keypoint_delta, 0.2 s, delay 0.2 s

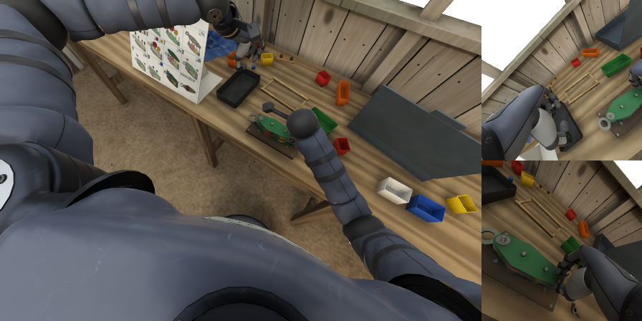R 192 550 349, 0 100 0, 56 0 83, 14, tips 11 29 124, 23 56 125, 7 61 127, -10 41 64, -21 39 58. L 26 386 493, 0 100 0, -70 0 -71, 16, tips 17 -25 107, 17 -69 107, 6 -43 74, -10 -40 66, -21 -39 59. Base. Head 20 66. Camera 1479, 0 91 41, 100 0 0

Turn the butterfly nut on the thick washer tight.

R499501497508501487493501516t500494500i500506500m500506500r500499500l500500500 L500500500t500500500i500500500m500500500r500500500l500500499 B500500500
